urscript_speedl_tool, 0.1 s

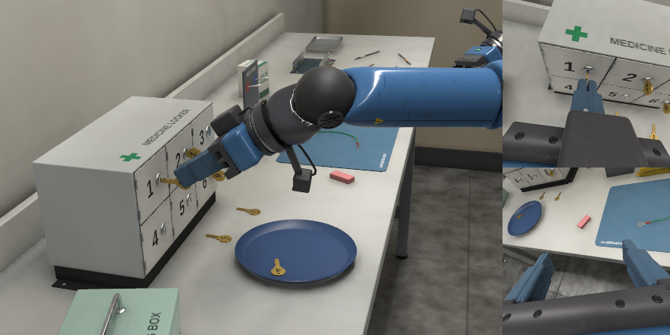R 339 387 1202, -81 55 -21, -10 22 97, 94. L -98 369 834, -80 54 25, 29 0 96, 1. Camera 526, -1 40 92, 100 3 0

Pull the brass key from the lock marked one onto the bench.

speedl(in_tool([-0.002, 0.000, -0.003, 0.00, 0.00, 0.00]), a=5) # right
rq_move(0) # right
speedl(in_tool([0.001, 0.003, 0.002, 0.00, 0.00, 0.00]), a=5) # left
rq_move(254) # left
